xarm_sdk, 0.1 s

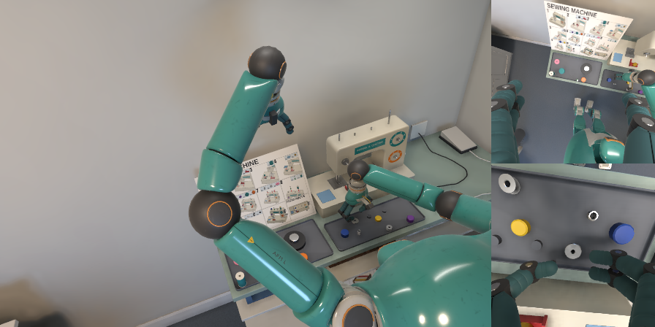R 506 -98 47, -1 0 -100, -17 99 0, 36, tips 0 -27 129, 12 26 131, -12 26 131. L 423 230 601, 27 6 -96, 14 -99 -2, 126, tips 0 75 145, 12 -74 147, -12 -74 147. Base. Camera -246 401 1136, 75 -13 -65, -30 -94 -17
right.set_servo_cartesian([505.5, -97.5, 46.7, 179.9, -0.4, -170.3])
right.set_gripper_position(245)
right.move_thumb(0.0, -27.1, 129.2)
right.move_index(11.5, 26.4, 130.7)
right.move_middle(-11.5, 26.2, 130.9)
left.set_servo_cartesian([423.1, 230.0, 601.3, -178.5, -16.2, 7.8])
left.set_gripper_position(850)
left.move_thumb(0.0, 75.1, 145.4)
left.move_index(11.5, -74.1, 146.5)
left.move_middle(-11.5, -74.1, 146.5)
base.move(0.0, 0.0, 0.0)

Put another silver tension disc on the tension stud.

right.set_servo_cartesian([506.5, -97.6, 31.7, 180.0, -0.3, -170.3])
right.set_gripper_position(248)
right.move_thumb(0.0, -27.3, 129.2)
right.move_index(11.5, 26.9, 130.6)
right.move_middle(-11.5, 25.5, 130.8)
left.set_servo_cartesian([423.3, 230.2, 601.2, -178.5, -16.2, 7.8])
